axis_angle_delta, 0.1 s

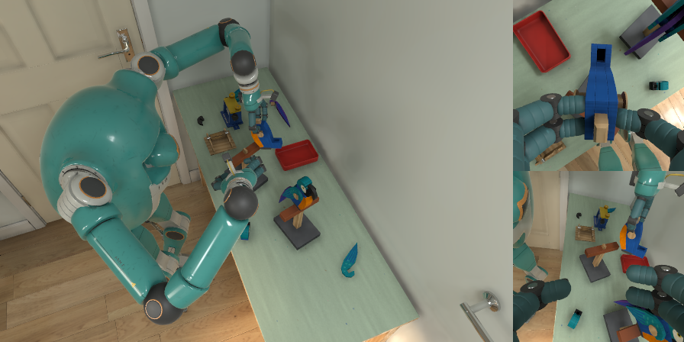R 397 -74 397, -21 79 -58, 84 45 30, 49, tips 0 -34 131, 12 33 132, -12 33 132. L 419 184 293, 22 -12 -97, -8 -99 11, 20, tips 0 20 129, 12 -17 130, -12 -17 130. Base. Camera 554 -696 1249, -10 59 -80, 99 16 -1

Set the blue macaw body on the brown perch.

right position: 0.0 0.0 0.0; gripper: 5.0; thumb: 0.0 0.0 0.1; index: 0.0 0.1 0.0; middle: 0.0 0.1 0.0
left position: -2.4 -0.1 0.7; rotation: 0.32 0.21 -0.93 13.0; gripper: 0.6; thumb: 0.0 -1.4 -0.6; index: 0.0 1.1 -0.6; middle: 0.0 1.3 -0.7
base: 0.0 0.0 0.0
